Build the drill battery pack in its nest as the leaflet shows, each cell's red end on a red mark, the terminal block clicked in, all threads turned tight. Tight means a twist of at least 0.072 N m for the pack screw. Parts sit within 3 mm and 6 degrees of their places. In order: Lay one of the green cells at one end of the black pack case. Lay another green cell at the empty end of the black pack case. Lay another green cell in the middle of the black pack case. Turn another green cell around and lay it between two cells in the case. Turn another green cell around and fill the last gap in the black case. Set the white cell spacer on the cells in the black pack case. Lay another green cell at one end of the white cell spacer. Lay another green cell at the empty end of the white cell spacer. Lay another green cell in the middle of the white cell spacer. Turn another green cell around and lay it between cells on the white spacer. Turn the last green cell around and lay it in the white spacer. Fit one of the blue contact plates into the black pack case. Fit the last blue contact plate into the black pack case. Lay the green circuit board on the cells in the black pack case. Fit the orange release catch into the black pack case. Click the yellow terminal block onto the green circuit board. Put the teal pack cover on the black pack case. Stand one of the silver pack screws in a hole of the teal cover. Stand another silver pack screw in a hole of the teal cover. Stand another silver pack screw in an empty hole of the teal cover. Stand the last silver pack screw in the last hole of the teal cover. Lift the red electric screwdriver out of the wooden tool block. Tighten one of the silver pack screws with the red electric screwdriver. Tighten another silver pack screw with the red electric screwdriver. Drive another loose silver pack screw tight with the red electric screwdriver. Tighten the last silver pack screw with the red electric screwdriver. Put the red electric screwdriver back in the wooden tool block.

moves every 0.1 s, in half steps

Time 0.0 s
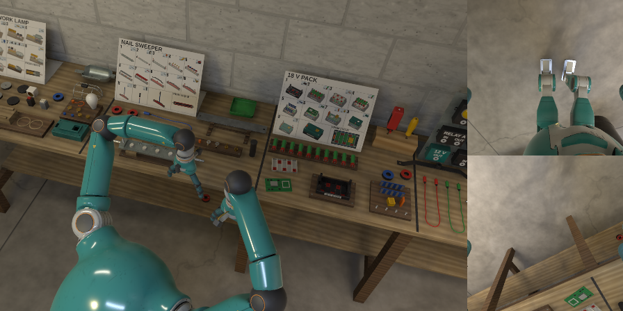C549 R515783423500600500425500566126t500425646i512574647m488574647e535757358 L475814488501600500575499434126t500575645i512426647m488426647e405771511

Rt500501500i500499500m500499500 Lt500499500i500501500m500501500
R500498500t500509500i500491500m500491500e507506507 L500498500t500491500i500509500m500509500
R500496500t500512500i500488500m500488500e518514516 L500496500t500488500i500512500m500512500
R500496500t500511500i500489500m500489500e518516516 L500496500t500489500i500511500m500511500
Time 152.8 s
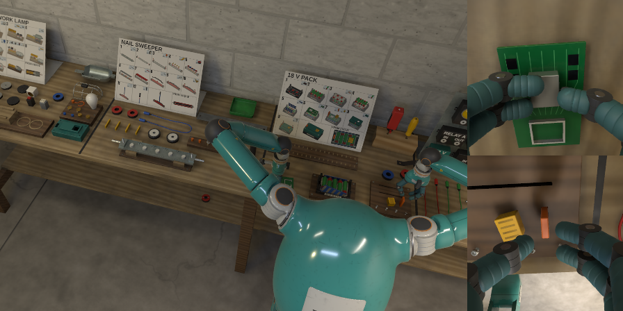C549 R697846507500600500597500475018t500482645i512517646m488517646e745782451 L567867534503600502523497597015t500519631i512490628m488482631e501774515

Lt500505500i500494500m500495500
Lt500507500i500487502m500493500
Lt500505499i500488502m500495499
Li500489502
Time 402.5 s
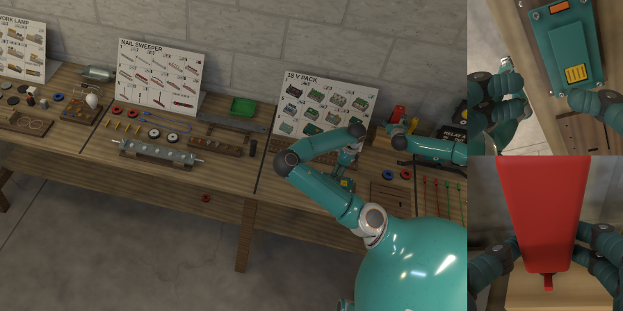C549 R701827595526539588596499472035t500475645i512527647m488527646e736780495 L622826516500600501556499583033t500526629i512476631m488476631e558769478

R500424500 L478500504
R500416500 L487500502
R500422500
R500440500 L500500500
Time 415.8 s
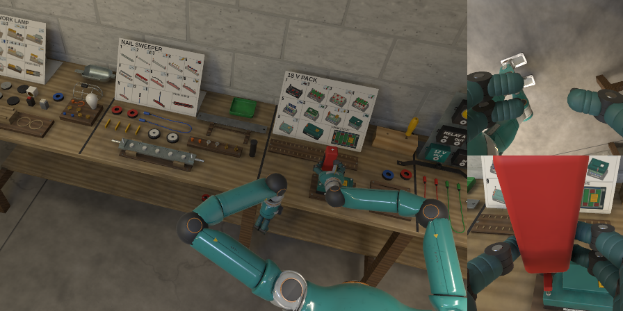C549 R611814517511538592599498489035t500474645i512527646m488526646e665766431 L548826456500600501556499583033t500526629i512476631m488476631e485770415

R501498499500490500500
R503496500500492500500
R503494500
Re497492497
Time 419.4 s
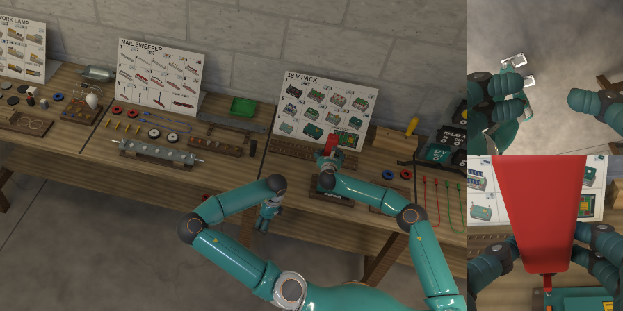C549 R614814533524539589597498474035t500474645i512526646m488526646e654776432 L548826456500600501556499583033t500526629i512476631m488476631e485770415

hold
hold
hold
R500512500
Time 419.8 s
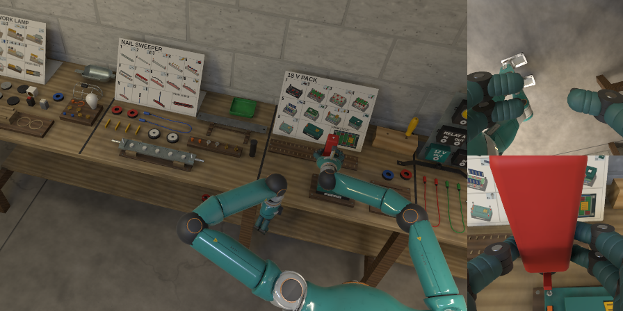C549 R614814533524539589597499474035t500474645i512526646m488526646e654776432 L548826456500600501556499583033t500526629i512476631m488476631e485770415

hold
hold
hold
hold
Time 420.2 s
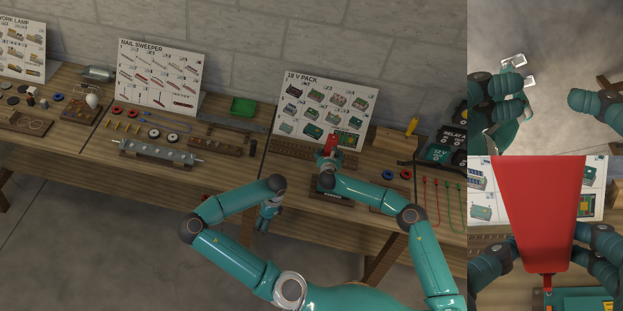C549 R614814533524539589597498474035t500474645i512526646m488526646e654776432 L548826456500600501556499583033t500526629i512476631m488476631e485770415

R499512501
hold
hold
R500512500
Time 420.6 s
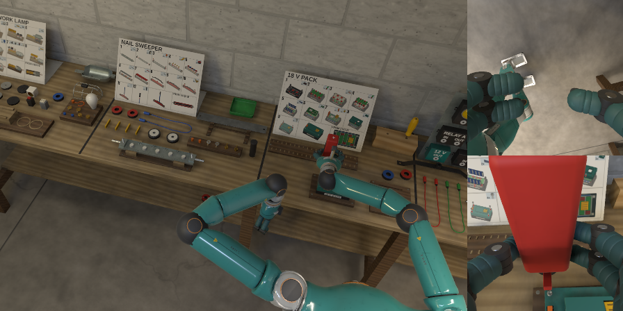C549 R614814533524539589597499474035t500474645i512526646m488526646e654776433 L548826456500600501556499583033t500526629i512476631m488476631e485770415

hold
R499512499
hold
hold
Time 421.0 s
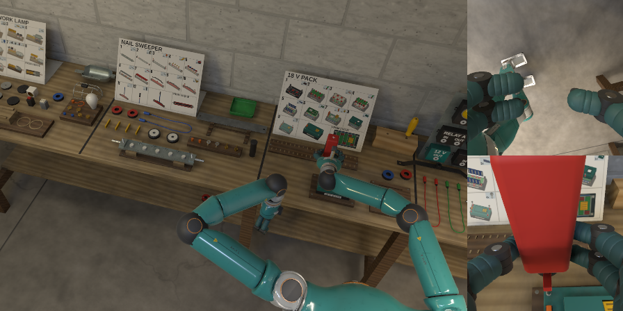C549 R614814533524539589597498474035t500474645i512526646m488526646e654776432 L548826456500600501556499583033t500526629i512476631m488476631e485770415

R499514501
Rt500537483m500469487
hold
hold
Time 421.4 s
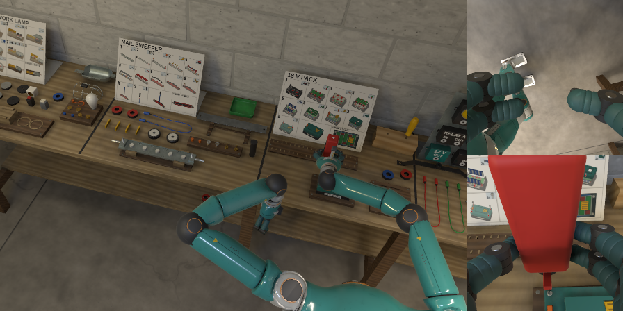C549 R614815533524539589597499474035t500474645i512526646m488526646e654776433 L548826456500600501556499583033t500526629i512476631m488476631e485770415

hold
hold
hold
hold
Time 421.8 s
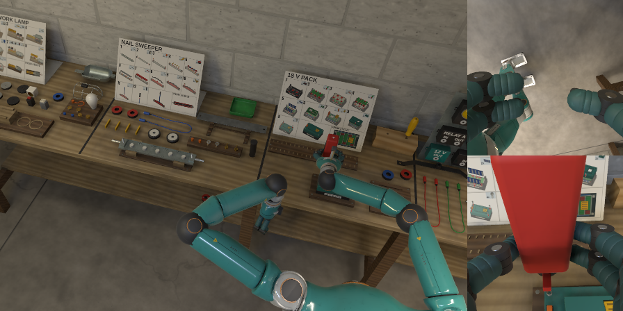C549 R614815533524539589597498475035t500474645i512526646m488526646e654776433 L548826456500600501556499583033t500526629i512476631m488476631e485770415

hold
hold
hold
hold
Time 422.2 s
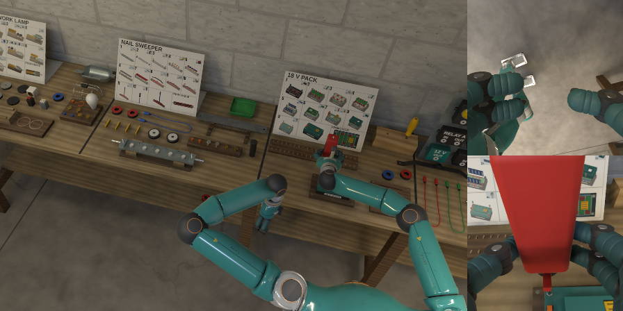C549 R614815533524539589597499474035t500474645i512526646m488526646e654776433 L548826456500600501556499583033t500526629i512476631m488476631e485770415

hold
hold
hold
hold
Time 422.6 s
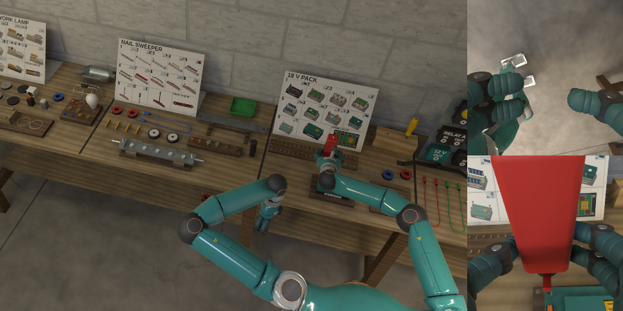C549 R614815533524539589597499475035t500474645i512526646m488526646e654776433 L548826456500600501556499583033t500526629i512476631m488476631e485770415

hold
hold
hold
R500514500499500499500
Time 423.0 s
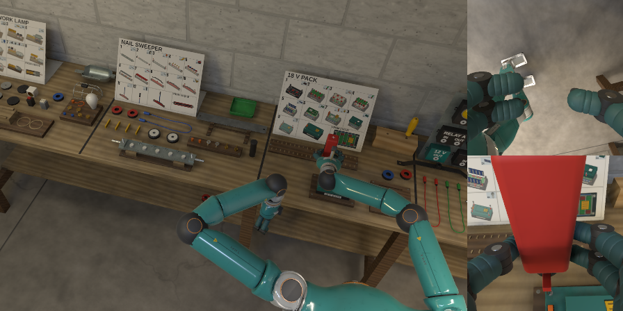C549 R614815533524539589597499475035t500474645i512526646m488526646e654776433 L548826456500600501556499583033t500526629i512476631m488476631e485770415

hold
hold
hold
hold
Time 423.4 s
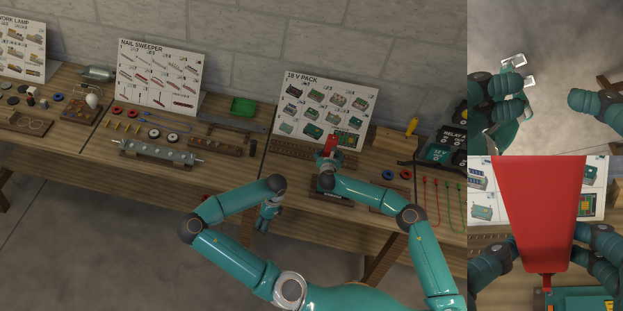C549 R614815533524539589597499475035t500474645i512526646m488526646e654776433 L548826456500600501556499583033t500526629i512476631m488476631e485770415

hold
hold
hold
hold
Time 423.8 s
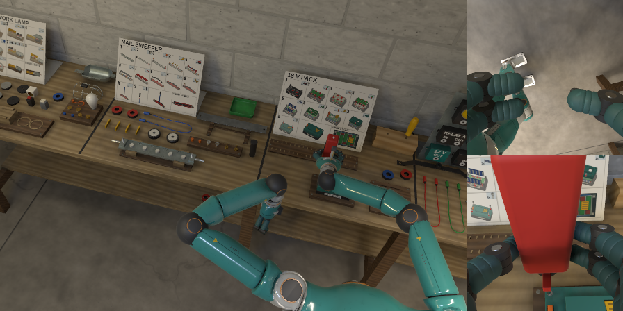C549 R614815533524539589597499475035t500474645i512526646m488526646e654776433 L548826456500600501556499583033t500526629i512476631m488476631e485770415

hold
hold
hold
hold
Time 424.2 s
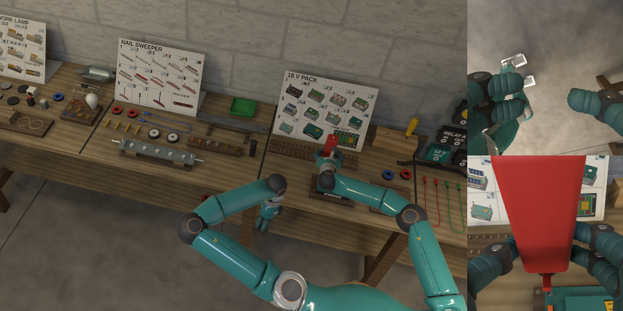C549 R614815533524539589597499475035t500474645i512526646m488526646e654776433 L548826456500600501556499583033t500526629i512476631m488476631e485770415

hold
hold
hold
hold
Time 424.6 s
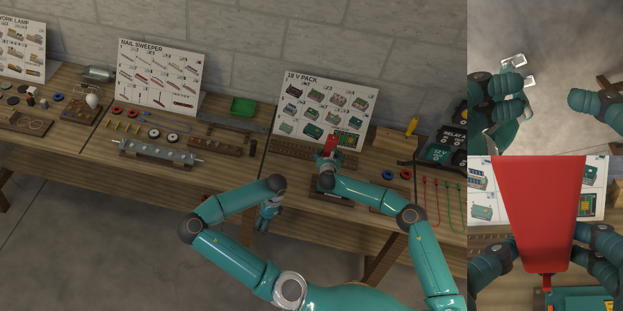C549 R614815533524539589597499475035t500474645i512526646m488526646e654776433 L548826456500600501556499583033t500526629i512476631m488476631e485770415

hold
hold
hold
hold
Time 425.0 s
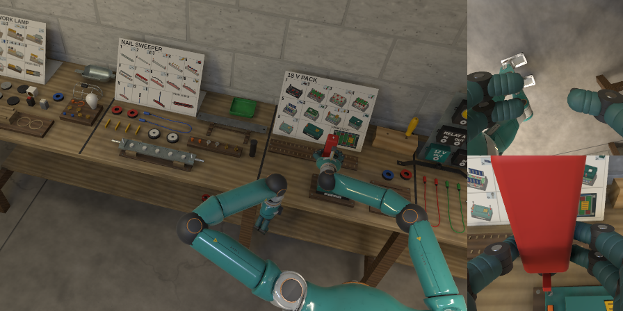C549 R614815533524539589597499475035t500474645i512526646m488526646e654776433 L548826456500600501556499583033t500526629i512476631m488476631e485770415

hold
hold
hold
hold
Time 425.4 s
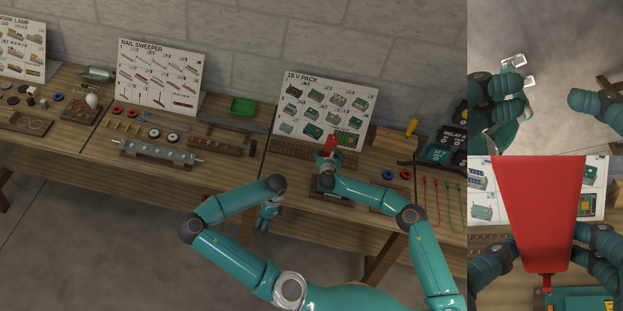C549 R614815533524539589597499475035t500474645i512526646m488526646e654776433 L548826456500600501556499583033t500526629i512476631m488476631e485770415

hold
hold
hold
hold
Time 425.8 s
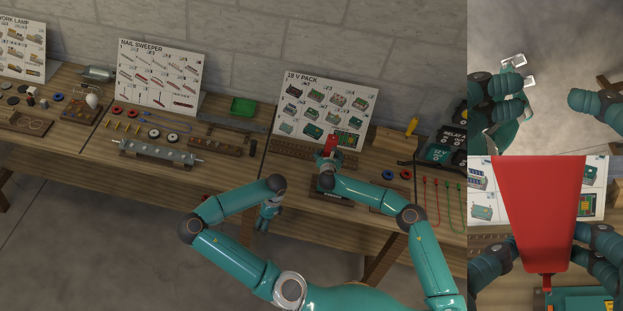C549 R614815533524539589597499475035t500474645i512526646m488526646e654776433 L548826456500600501556499583033t500526629i512476631m488476631e485770415

hold
hold
hold
hold
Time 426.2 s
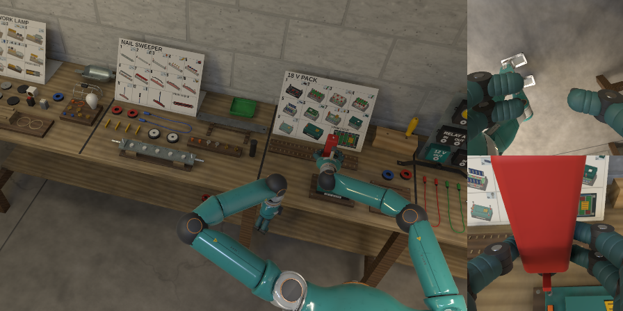C549 R614815533524539589597499475035t500474645i512526646m488526646e654776433 L548826456500600501556499583033t500526629i512476631m488476631e485770415

hold
hold
hold
hold
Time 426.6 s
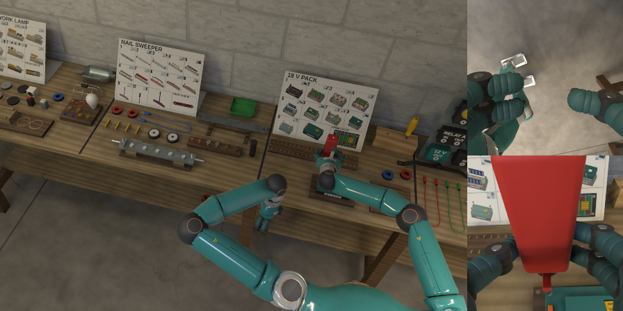C549 R614815533524539589597499475035t500474645i512526646m488526646e654776433 L548826456500600501556499583033t500526629i512476631m488476631e485770415

hold
hold
hold
hold
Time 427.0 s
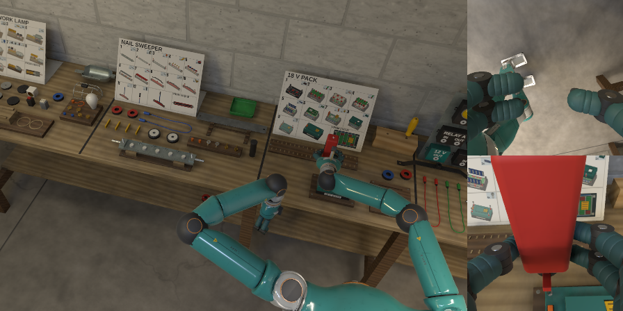C549 R614815533524539589597499475035t500474645i512526646m488526646e654776433 L548826456500600501556499583033t500526629i512476631m488476631e485770415

hold
hold
hold
hold
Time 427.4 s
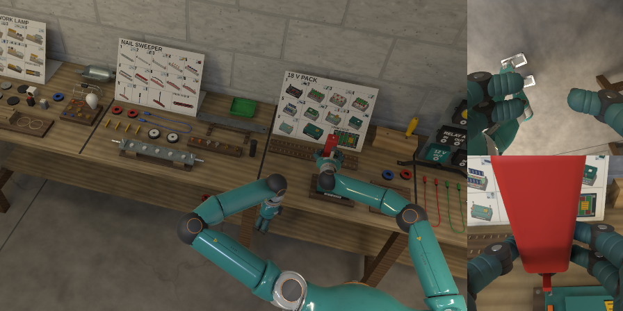C549 R614815533524539589597499475035t500474645i512526646m488526646e654776433 L548826456500600501556499583033t500526629i512476631m488476631e485770415

hold
hold
hold
hold
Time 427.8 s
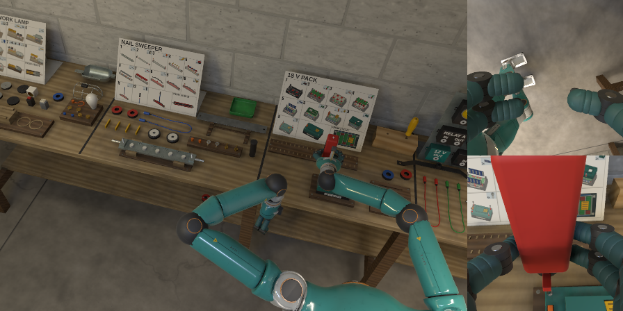C549 R614815533524539589597499475035t500474645i512526646m488526646e654776433 L548826456500600501556499583033t500526629i512476631m488476631e485770415

hold
hold
hold
hold
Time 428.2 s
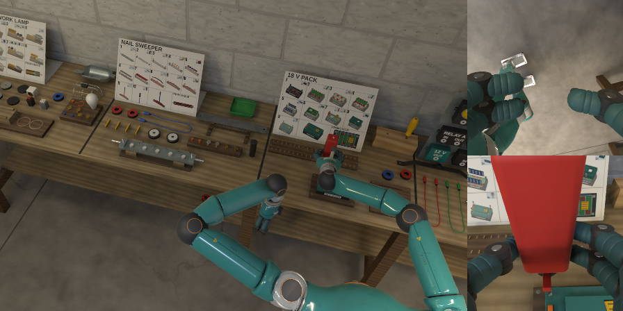C549 R614815533524539589597499475035t500474645i512526646m488526646e654776433 L548826456500600501556499583033t500526629i512476631m488476631e485770415

hold
hold
hold
R501506501
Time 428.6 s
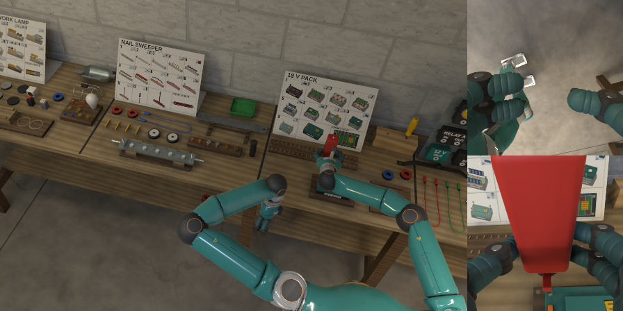C549 R614815533524539589597499475035t500474645i512526646m488526646e654776433 L548826456500600501556499583033t500526629i512476631m488476631e485770415

R501498501
R501496501499498499500
R503496500500494500500
R501494499500492500500
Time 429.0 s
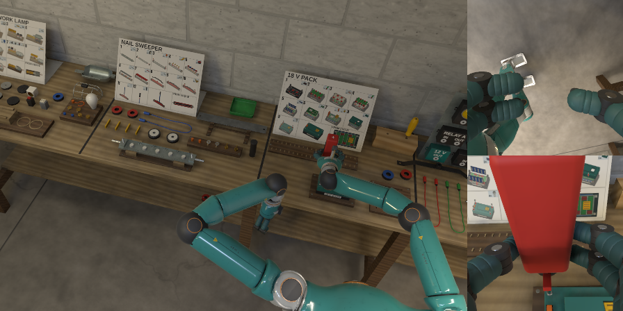C549 R614814533522540589597498477035t500474645i512526646m488526646e655775433 L548826456500600501556499583033t500526629i512476631m488476631e485770415

R501494499500492500500
R501496499500490500500
R501498499500490500500
R503498500500490500500
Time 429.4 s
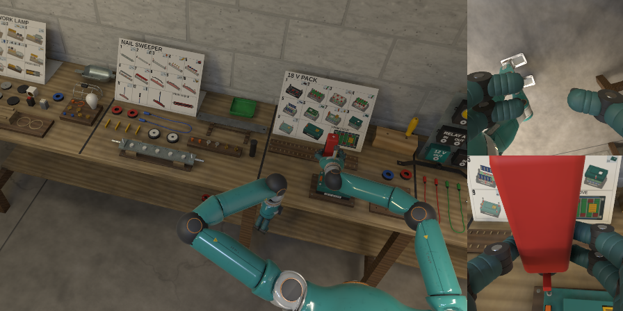C549 R615813533515540590599498484035t500474645i512526646m488526646e659773433 L548826456500600501556499583033t500526629i512476631m488476631e485770415

R501498499500488500500
R503498500500490500500
R501498499500490500500
R501496499500492500500
